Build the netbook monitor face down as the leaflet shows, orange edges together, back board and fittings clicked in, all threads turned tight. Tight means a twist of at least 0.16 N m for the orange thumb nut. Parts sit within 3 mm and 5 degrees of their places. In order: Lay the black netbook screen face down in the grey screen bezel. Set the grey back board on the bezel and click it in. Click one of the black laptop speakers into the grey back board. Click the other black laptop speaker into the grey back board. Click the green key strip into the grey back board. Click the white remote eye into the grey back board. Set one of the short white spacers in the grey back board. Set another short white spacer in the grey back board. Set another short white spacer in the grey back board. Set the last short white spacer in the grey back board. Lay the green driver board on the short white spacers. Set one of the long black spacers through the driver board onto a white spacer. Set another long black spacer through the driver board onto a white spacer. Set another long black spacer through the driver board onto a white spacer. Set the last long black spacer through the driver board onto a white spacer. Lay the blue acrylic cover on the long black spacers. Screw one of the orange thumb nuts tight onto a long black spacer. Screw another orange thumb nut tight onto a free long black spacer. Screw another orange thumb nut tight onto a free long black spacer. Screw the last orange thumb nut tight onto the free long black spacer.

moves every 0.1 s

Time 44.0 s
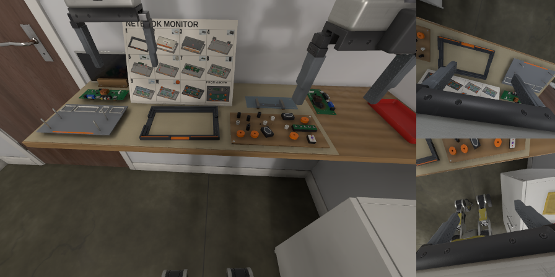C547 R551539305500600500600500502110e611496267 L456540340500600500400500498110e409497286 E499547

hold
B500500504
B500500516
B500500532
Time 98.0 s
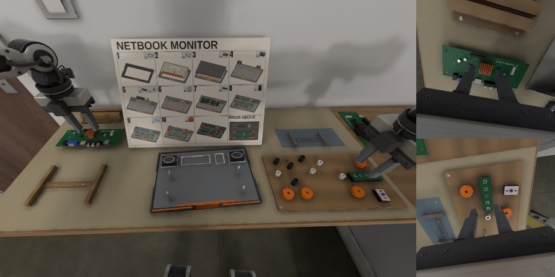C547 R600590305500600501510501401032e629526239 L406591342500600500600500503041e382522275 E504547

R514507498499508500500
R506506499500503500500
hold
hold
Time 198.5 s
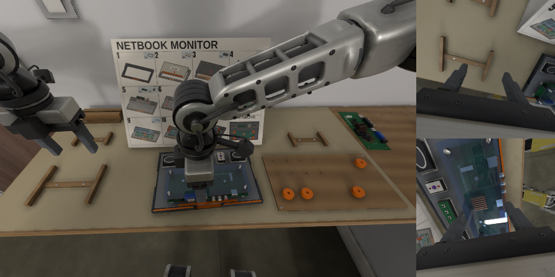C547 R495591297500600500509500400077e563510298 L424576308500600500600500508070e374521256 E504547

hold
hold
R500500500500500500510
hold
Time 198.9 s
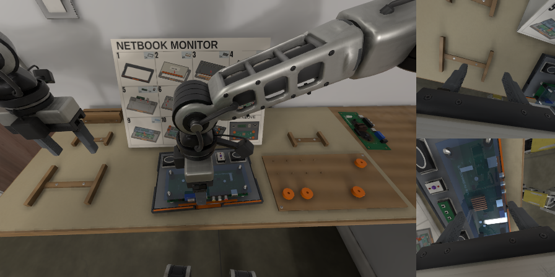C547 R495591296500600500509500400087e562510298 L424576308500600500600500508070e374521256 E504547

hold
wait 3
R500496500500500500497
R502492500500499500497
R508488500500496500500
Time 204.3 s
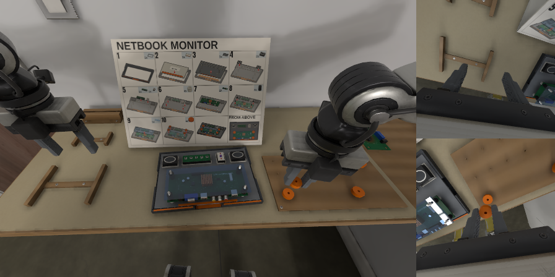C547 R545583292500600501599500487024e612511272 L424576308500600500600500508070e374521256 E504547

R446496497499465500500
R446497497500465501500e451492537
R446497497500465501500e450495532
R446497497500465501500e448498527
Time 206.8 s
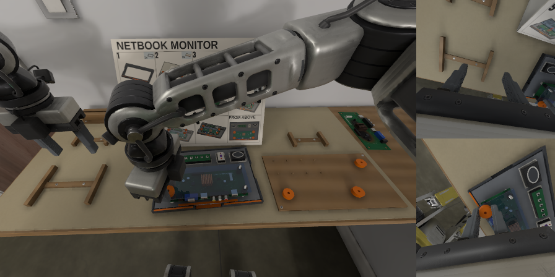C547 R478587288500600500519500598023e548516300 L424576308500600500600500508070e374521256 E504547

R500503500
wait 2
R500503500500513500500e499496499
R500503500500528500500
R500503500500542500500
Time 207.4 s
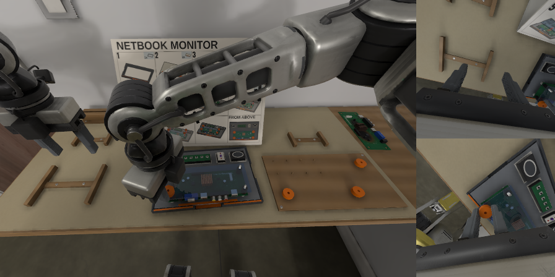C547 R478587289500600500538500593023e547514299 L424576308500600500600500508070e374521256 E504547

R500503500500552500500
R500503500500556500500
R500503500500556500500e496490497
R500503500500556500500
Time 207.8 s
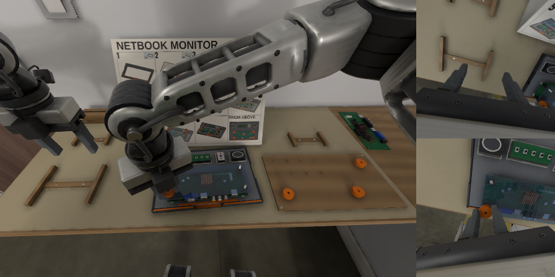C547 R478587289500600500592500538023e546511299 L424576308500600500600500508070e374521256 E504547

R500503500500557500500
R500503500500557500500
R500503500500557500500
R500503500500557500500
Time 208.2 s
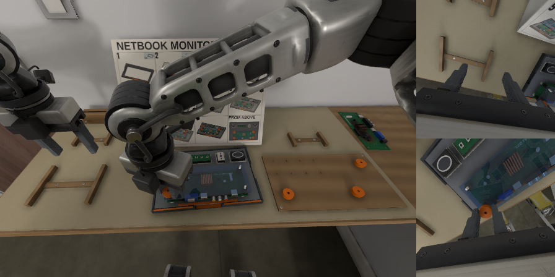C547 R478587289500600500590500457023e545507297 L424576308500600500600500508070e374521256 E504547

R500503500500557500500e495488495
R500503500500557500500
R500503500500557500500
R500503500500557500500e493486493
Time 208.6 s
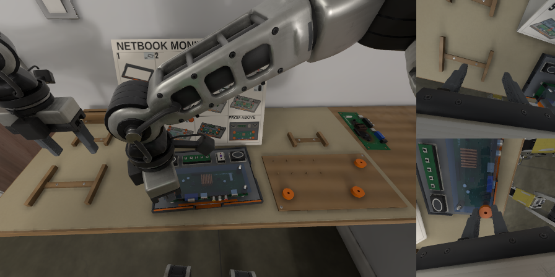C547 R478587289500600500529500404023e544502295 L424576308500600500600500508070e374521256 E504547

R500503500500557500500
R500503500500556500500
R500503500500556500500
R500503500500557500500
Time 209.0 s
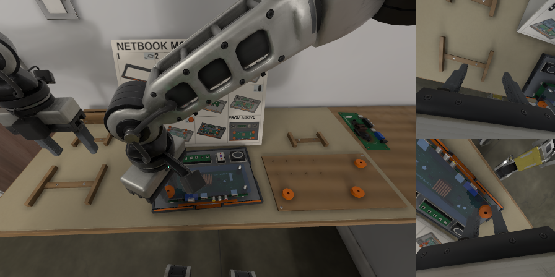C547 R478588288500600500449500414023e541496292 L424577308500600500600500508070e374521256 E504547

R500503500500557500500e488484487
R500503500500557500500
R500503500500557500500e491489490
R500502500500557500500e495495495
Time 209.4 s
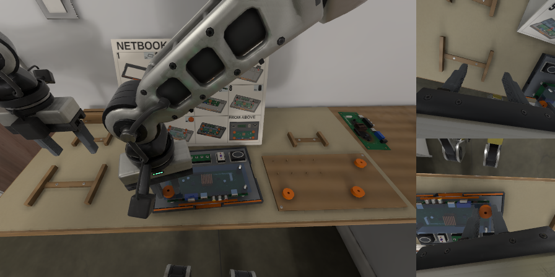C547 R478587288500600500402500481023e537490287 L424576308500600500600500508070e374521256 E504547

R500502500500557500500e497499498
R500502500500557500500e499501500
R500502500500555500500
R500502500500547500500
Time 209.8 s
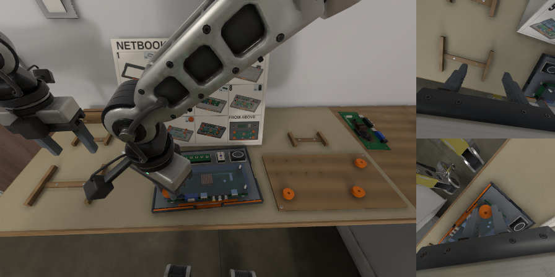C547 R478587288500600500420500559023e536488285 L424576308500600500600500508070e374521256 E504547

R500502500500536500500
R500502500500520500500
R500502500500507500500
hold
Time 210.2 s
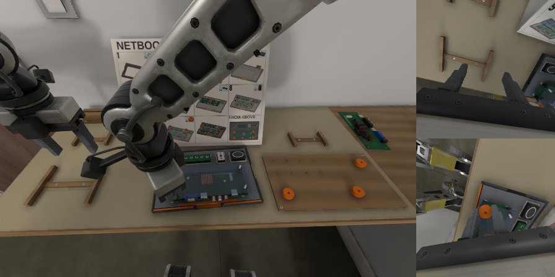C547 R478587288500600500444500583023e533486283 L424576308500600500600500508070e374521256 E504547

hold
R500502500500501500510
R500502500500501500508
R500502500500500500500
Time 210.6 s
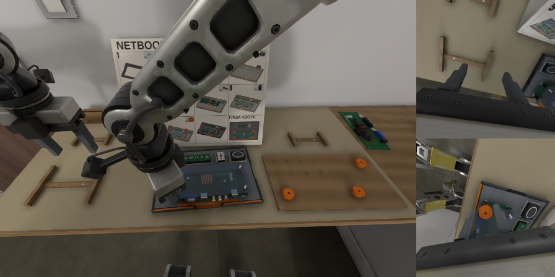C547 R478588288500600500444500583031e533486282 L424576308500600500600500508070e374521256 E504547

hold
R500500500500493500500e503504505
R500500500500480500500
R500500500500466500500
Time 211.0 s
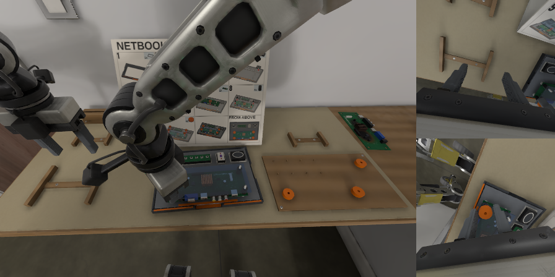C547 R478588288500600500429500570031e535488284 L424576308500600500600500508070e374521256 E504547

R500500500500453500500
R500500500500446500500
R500500501500445500500
R500500500500445500500
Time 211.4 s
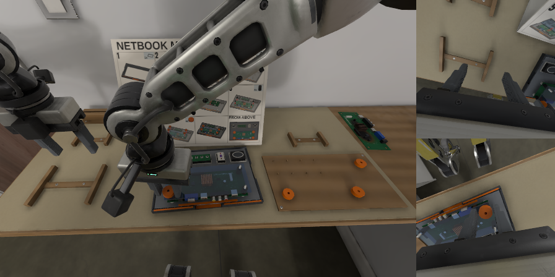C547 R478588289500600500400500499031e539494290 L424576308500600500600500508070e374521256 E504547

R500500500500444500500
R500500500500444500500
R500500500500444500500
R500500500500444500500
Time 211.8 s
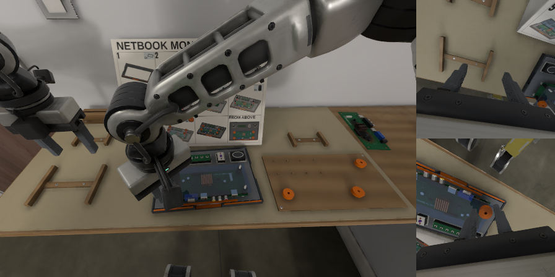C547 R478588288500600500434500425031e543501294 L424576308500600500600500508070e374521256 E504547

R500500500500444500500
R500501500500444500500e505510505
R500501500500444500500
R500500500500444500500
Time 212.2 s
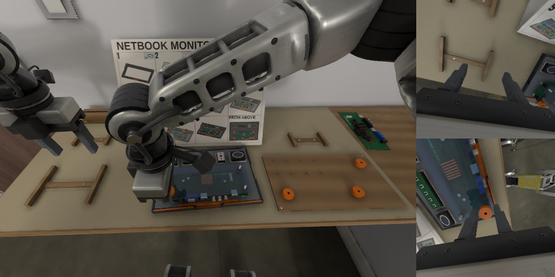C547 R478588288500600500511500401031e545506297 L424576308500600500600500508070e374521256 E504547

R500500500500444500500
R500500500500444500500
R499500500500444500500
R500500500500444500500
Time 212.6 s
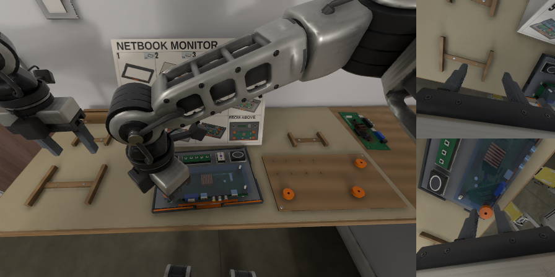C547 R478588288500600500581500442031e546511298 L424576308500600500600500508070e374521256 E504547

R500500500500444500500e502506502
R500500500500444500500
R500500500500444500500
R500500500500444499500
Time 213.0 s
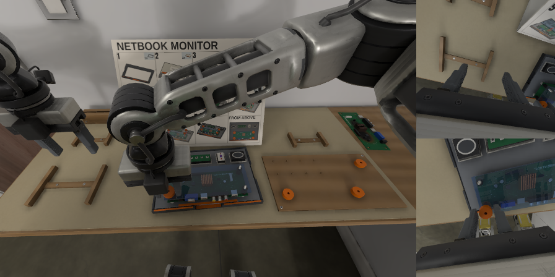C547 R478588288500600500598500521031e547515299 L424577308500600500600500508070e374521256 E504547

R500500500500444499500
R500501500500444500500
R500500500500444500500
R500500500500449500500
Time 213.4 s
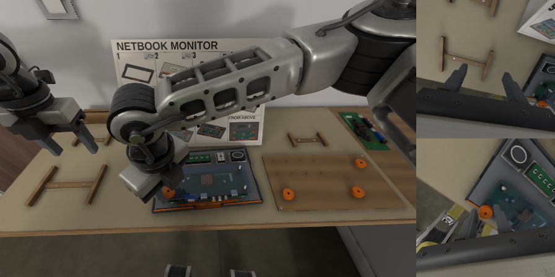C547 R478588288500600500550500586031e548518300 L424577308500600500600500508070e374521256 E504547

R500500500500459500500
R500500500500473500468e501500500
R500500499500487500500
hold
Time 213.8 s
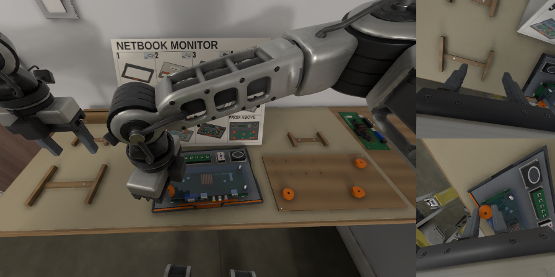C547 R478588288500600500519500598024e548519300 L424576308500600500600500508070e374521256 E504547

hold
R500500500500508500500
R500500500500520500500
R500500500500534500500
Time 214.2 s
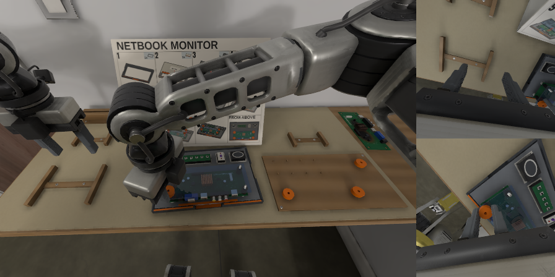C547 R478588288500600500538500592024e548518300 L424576308500600500600500508070e374521256 E504547

R500500500500547500500
R500500500500554500500
R500500500500556500500e498491498
R500500500500556500500
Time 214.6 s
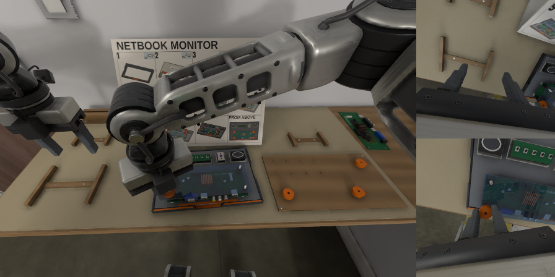C547 R478588288500600500593500538024e548516300 L424576308500600500600500508070e374521256 E504547

R500500500500556500500
R500500500500556500500
R500500500500556500500
R500500500500556500500e497489497
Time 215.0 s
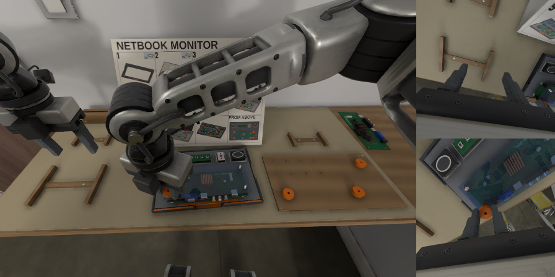C547 R478588288500600500590500457024e547513299 L424576308500600500600500508070e374521256 E504547

R500500500500556500500
R500500500500556500500
R500500500500556500500
R500500500500556500500
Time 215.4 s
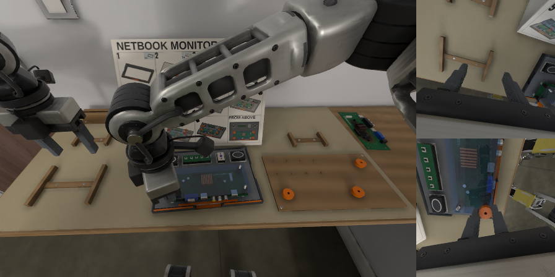C547 R478588288500600500529500404024e546509298 L424577308500600500600500508070e374521256 E504547

R500500500500557500500e496487495
R500500500500557500500
R500500500500556500500
R500500500500556500500
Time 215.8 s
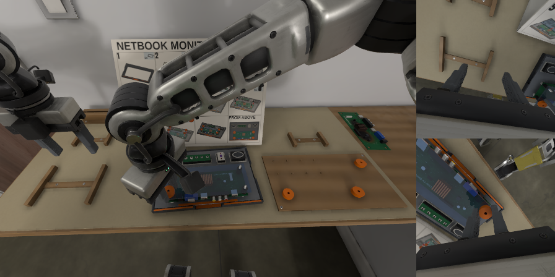C547 R478588288500600500448500415024e544504296 L424577308500600500600500508070e374521256 E504547

R500500500500556500500
R500500500500556500500
R500500500500556500500
R500500500500556500500e491482489
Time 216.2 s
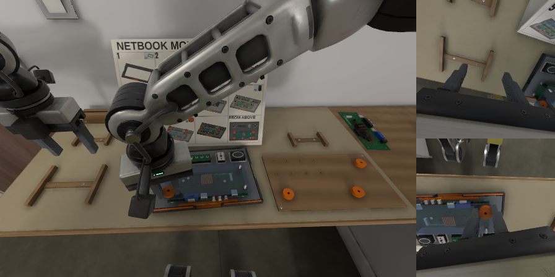C547 R478588288500600500402500482024e541498293 L424577308500600500600500508070e374521256 E504547

R500500500500556500500
R500500500501556500500
R500500500500556500500
R500500500500551500500
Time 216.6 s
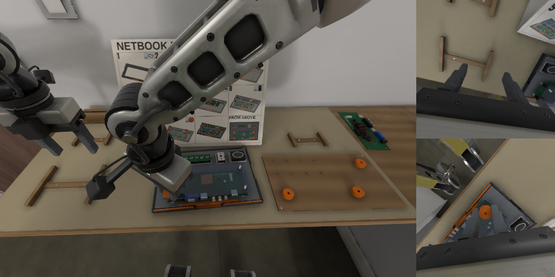C547 R478588288500600500420500560024e537491288 L424577308500600500600500508070e374521256 E504547

R500499500500541500500
R500499500500527500500
R500499500500512500500
hold
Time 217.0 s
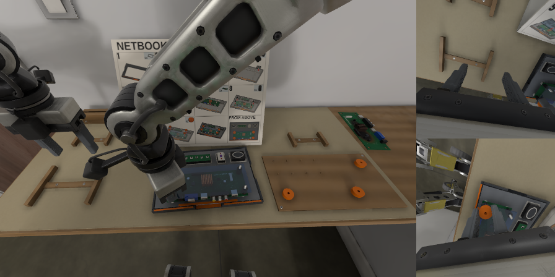C547 R478588288500600500444500583024e534488284 L424577308500600500600500508070e374521256 E504547

hold
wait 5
R500498500500500500510
R500498500500500500508
hold
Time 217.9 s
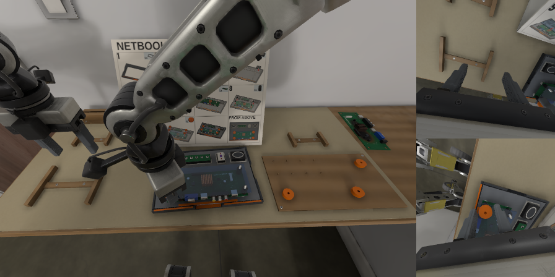C547 R478588288499600500444500583034e535487284 L424577308500600500600500508070e374521256 E504547

hold
R500501500500493499500
R500501500500481500500
R500500499500466500500
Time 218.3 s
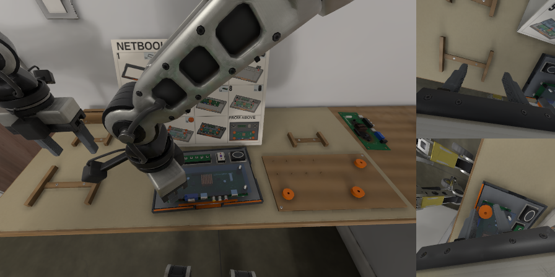C547 R478588289500600500434500575032e535489285 L424577308500600500600500508070e374521256 E504547

R500500500500453500500
R500500500500446500500
R500500500500445500500
R500500500500444500500
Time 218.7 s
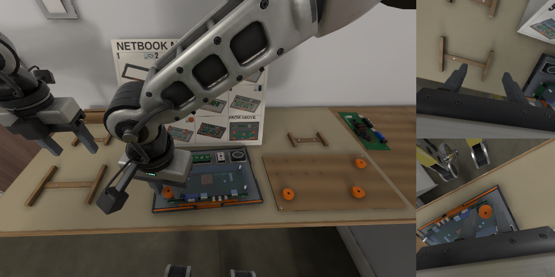C547 R478588288500600500400500509032e540495290 L424577308500600500600500508070e374521256 E504547

R500500500500444500500
R500500500500444500500
R500500500500444500500
R500500500500444500500
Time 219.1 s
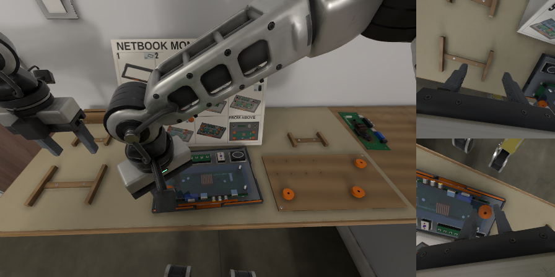C547 R478588288500600500427500432032e543501295 L424577308500600500600500508070e374521256 E504547

R500501500500444500500
R500501499500444500500
R500500500500444500500
R500499500500444500500e504508503
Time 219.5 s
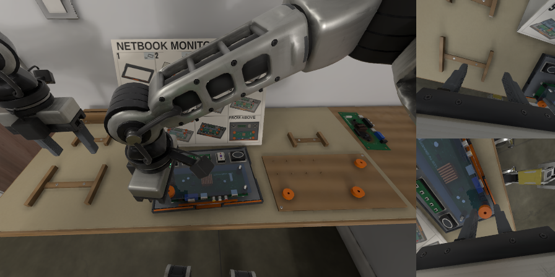C547 R478588288500600500501500400032e545507297 L424577308500600500600500508070e374521256 E504547

R500500500500444500500
R500500500500444500500
R500500500500444500500
R500500500500444500500
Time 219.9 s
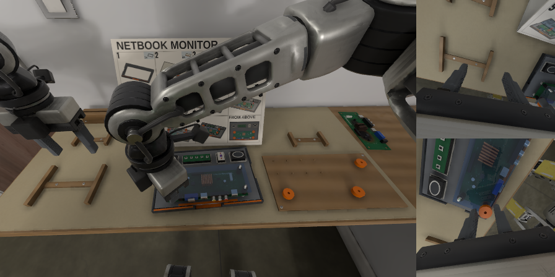C547 R478587288500600500575500434032e546511298 L424576308500600500600500508070e374521256 E504547

R500500500500444500500
R500500500500444500500e502507502
R500500500500444500500
R500500500500444500500
